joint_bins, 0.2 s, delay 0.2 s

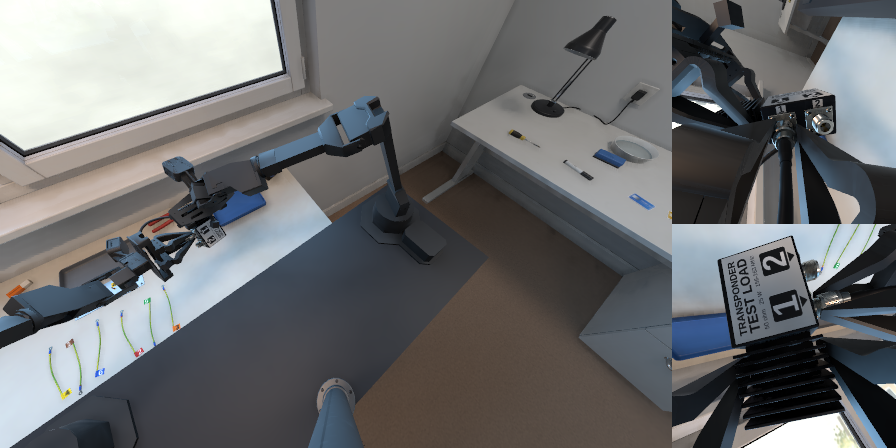R joints 65 21 83 -26 42 65, 353 26 247, 51 40 -76, -33 91 26, 60. L joints 47 7 132 140 40 -64, 321 72 228, 30 -92 -27, -10 25 -96, 19. Camera -154 -44 752, 41 -34 -85, -64 -77 0

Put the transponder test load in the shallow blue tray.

128 128 128 128 128 128 191 128 128 128 128 129 138 119
